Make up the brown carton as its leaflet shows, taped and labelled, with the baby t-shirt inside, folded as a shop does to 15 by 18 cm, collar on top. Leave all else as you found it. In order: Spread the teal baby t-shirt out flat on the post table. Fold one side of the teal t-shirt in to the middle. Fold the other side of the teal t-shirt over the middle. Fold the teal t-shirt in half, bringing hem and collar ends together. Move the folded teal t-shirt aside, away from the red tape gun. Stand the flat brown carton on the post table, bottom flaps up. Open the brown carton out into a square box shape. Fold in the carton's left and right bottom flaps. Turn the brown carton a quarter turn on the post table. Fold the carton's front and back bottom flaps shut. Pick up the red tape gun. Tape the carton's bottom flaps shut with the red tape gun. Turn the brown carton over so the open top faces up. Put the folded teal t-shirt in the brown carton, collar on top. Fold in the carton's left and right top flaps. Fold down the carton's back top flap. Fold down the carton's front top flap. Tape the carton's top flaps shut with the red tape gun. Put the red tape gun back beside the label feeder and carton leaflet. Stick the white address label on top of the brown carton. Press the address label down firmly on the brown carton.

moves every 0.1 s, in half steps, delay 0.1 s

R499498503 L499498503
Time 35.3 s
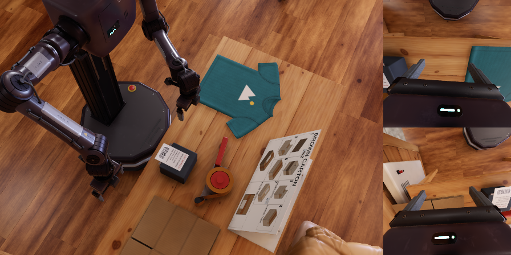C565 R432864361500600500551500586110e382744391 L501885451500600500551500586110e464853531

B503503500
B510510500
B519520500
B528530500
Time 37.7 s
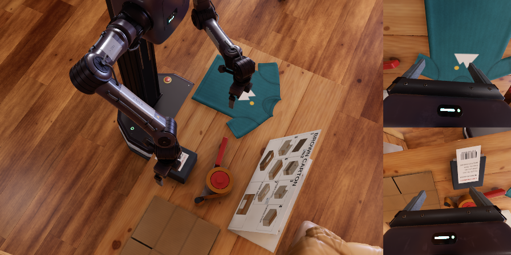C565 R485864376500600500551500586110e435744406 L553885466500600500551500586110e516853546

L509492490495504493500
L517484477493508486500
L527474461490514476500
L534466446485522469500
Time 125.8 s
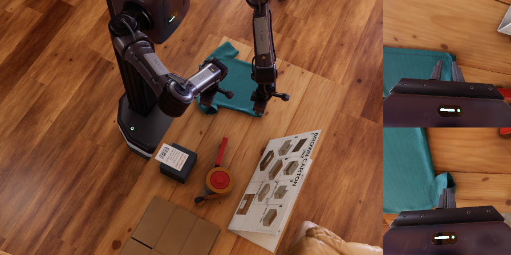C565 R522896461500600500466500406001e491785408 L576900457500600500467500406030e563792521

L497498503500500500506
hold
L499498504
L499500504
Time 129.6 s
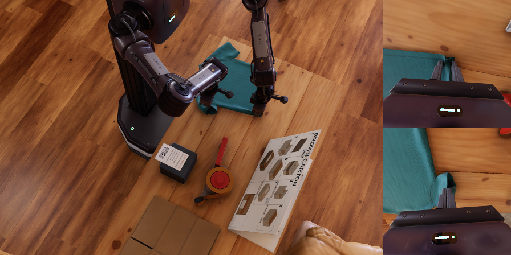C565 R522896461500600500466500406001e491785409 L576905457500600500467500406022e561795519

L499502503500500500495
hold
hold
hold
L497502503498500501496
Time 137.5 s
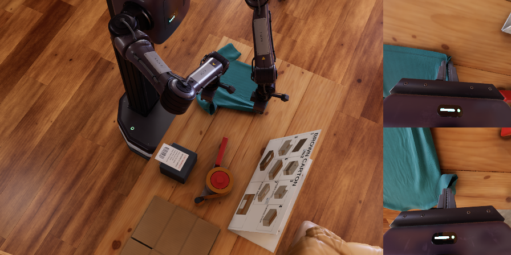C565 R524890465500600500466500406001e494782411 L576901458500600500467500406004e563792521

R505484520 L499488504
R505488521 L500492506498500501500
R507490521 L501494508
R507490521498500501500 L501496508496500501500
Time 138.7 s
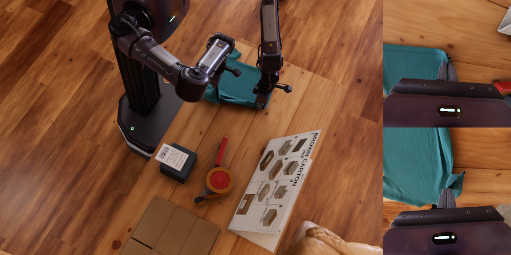C565 R529884480499600497467497406001e506782422 L578898462496599488467487406003e572790535

R510502528498500501500 L501500508491500503500
R508506529498500501500 L501502508491500503500
R509508531496500501500 L501502508489500504500
R511512532 L503502508489500504500
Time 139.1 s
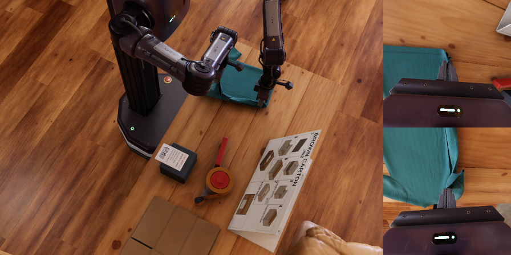C565 R532886486498600495467495406001e511784429 L579898464493598481468480408003e575790542

R511514532497500499500 L501504508487500505500
R510516528496500499500e522508539 L501504508487500505500
R509516526 L501504508487500505500e507510527
R509514525498500501500 L500502506489500504500
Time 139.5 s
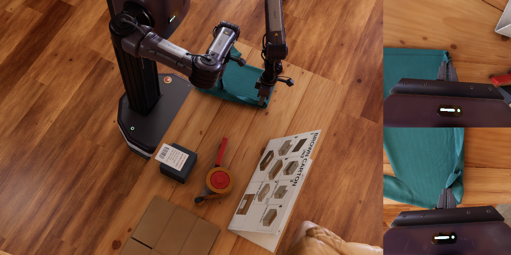C565 R534889493498600492467492406001e515786438 L579899465490595472469470410003e577792549

R507516521496500501500 L499504504489500504500
R505524520496500501500 L499506504489500504500
R505526521496500501500 L500504506490500501500
R505526520496500501500 L499502504492500501500
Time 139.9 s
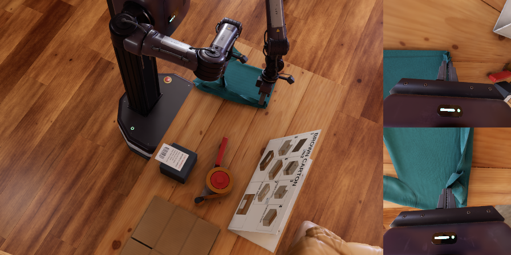C565 R537894497496599490467489406001e518789445 L580900467487592464470462413003e578794554

R503524516496500499500 L499502503492500503500
R501518510496500499500
R501512508 L498502501498500501500
L497500499498500501500
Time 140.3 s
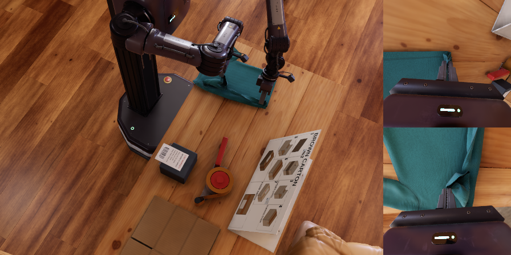C565 R538899501496599487468486406001e520793451 L580901467486591460470458414003e578795556

hold
R497500499
L496498501
hold
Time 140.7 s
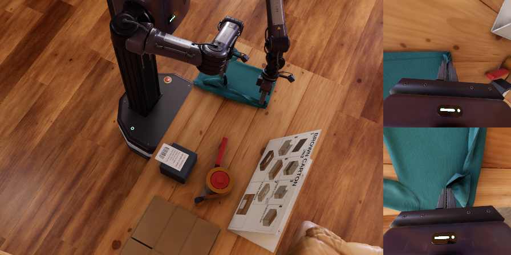C565 R538899501496599487467486406001e520793451 L580901467486590460470457415003e578795557

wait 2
R497498497 L497498497
hold
R497500497 L497498497
hold
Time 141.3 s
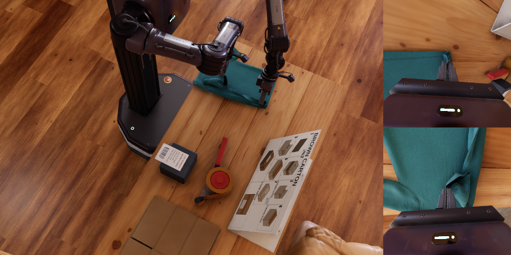C565 R538899501496599487468486406001e519793451 L580901467486590460470457415003e578795557

hold
hold
R498498501500500500510 L497498499502500499510
R498498501500500500509 L497500499504500499506
L497500499506500498500
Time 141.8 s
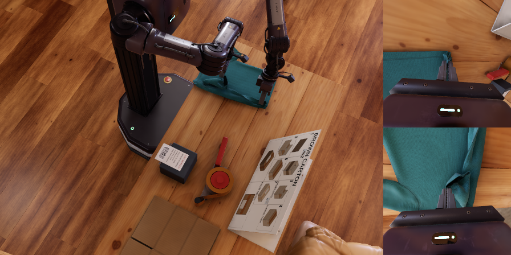C565 R538899501496599487468486406001e519793451 L580901467486591460470458414003e578795556

R498498501500500500512 L497498499506500498509
L497498499507500495500
R497500503500500500506 L497500499509500495507
L497498497511500496500
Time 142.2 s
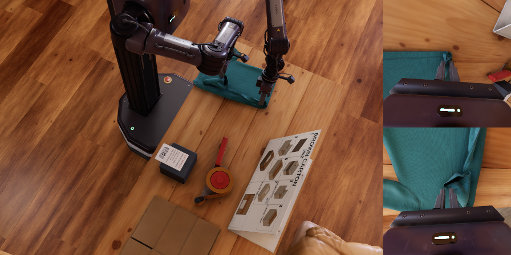C565 R538899501496599487468486406009e520793451 L580901467488593465469463412009e577794552

R498498501500500500512 L497498497513500495511
R498498501 L497498497513500495500
R498498501500500500504 L497500497511500496504
L496500499511500496500
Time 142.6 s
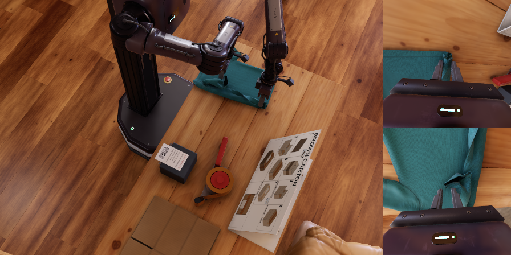C565 R538899501495599487468486406021e520793451 L580901466490596473468471410020e576793547

L496500499511500496504
R498496501502500499500 L497498497509500497500
R498494501506500498500 L497498499508500497504
R498490501509500497500 L497498499505500496500
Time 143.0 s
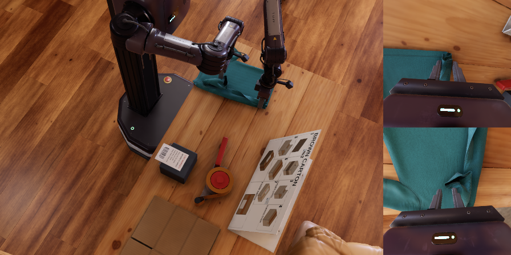C565 R538899501495599487467486406025e520793451 L580901466493598481468479408028e575792541

R497486499511500496500
R497484499511500496500 L497498499502500499500
R498484501511500494500
R498486501509500495500
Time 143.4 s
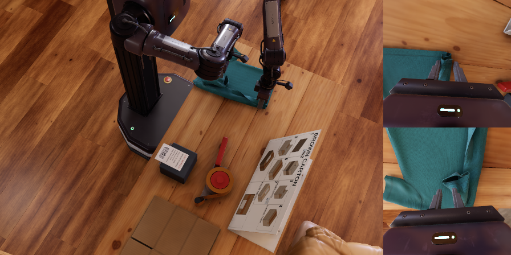C565 R538896501498600495467494406025e518791445 L580901465494598483467482407032e574792539

R498490501506500498500
hold
R497498499502500499500
hold
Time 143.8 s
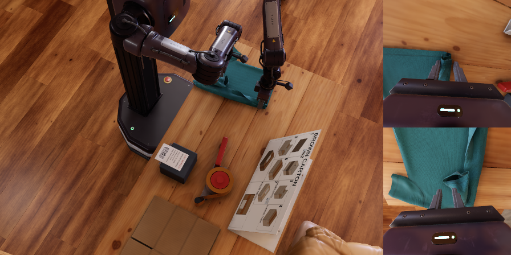C565 R538894502500600500467500405025e516790441 L580901465494598483467482407032e574792539

hold
R494500496500500500496 L496498501502500499505
R490500489500500500492 L497498503502500499510
R484500478 L499498504506500498500
